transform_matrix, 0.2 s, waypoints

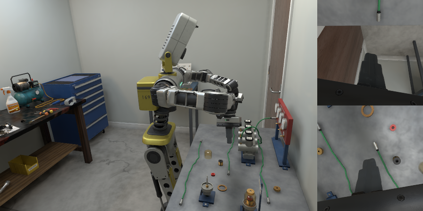R 371 -169 174, 4 -31 -95, -94 30 -14, 0. L 437 337 174, 18 47 -86, -93 37 1, 0. Base. Camera 306 -1204 725, -25 91 -32, 97 24 -7
right matrix: -0.327 -0.944 0.040 0.371 -0.902 0.299 -0.312 -0.169 0.283 -0.138 -0.949 0.174; gripper: 0.000
left matrix: -0.320 -0.930 0.180 0.437 -0.802 0.368 0.470 0.337 -0.503 0.006 -0.864 0.174; gripper: 0.000
base: 0.000 0.000 0.000

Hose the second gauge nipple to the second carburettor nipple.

right matrix: -0.289 -0.957 0.020 0.371 -0.901 0.265 -0.344 -0.172 0.324 -0.117 -0.939 0.156; gripper: 0.026
left matrix: -0.289 -0.944 0.162 0.436 -0.814 0.331 0.477 0.340 -0.503 0.006 -0.864 0.156; gripper: 0.026
